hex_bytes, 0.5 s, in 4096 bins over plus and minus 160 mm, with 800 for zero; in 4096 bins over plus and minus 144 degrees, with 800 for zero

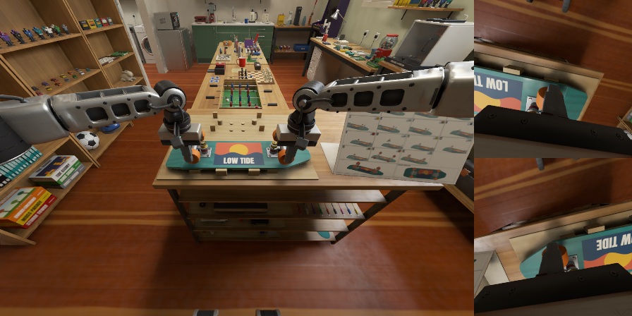R 171 371 369, 0 100 1, -100 0 1, 0. L -160 372 372, 0 100 1, -100 0 1, 0. Base. Head 0 45. Camera 473, 0 71 71, 100 0 0

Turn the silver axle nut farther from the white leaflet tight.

80080D7B6800800800FFF8007FC7B5800800800FFE800800800800800
